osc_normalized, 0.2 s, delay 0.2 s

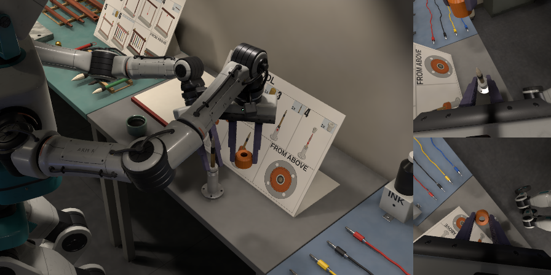R 525 -349 230, 0 -1 -100, -85 53 0, 41. L 506 -217 103, 1 -57 -82, -100 -2 0, 26. Camera 51 -1197 1075, 32 71 -63, 91 -41 0

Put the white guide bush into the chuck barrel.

[0.000, 0.000, 0.000, 0.000, 0.000, 0.000, 0.52, 0.000, 0.000, 0.000, 0.000, 0.000, 0.000, 0.40]
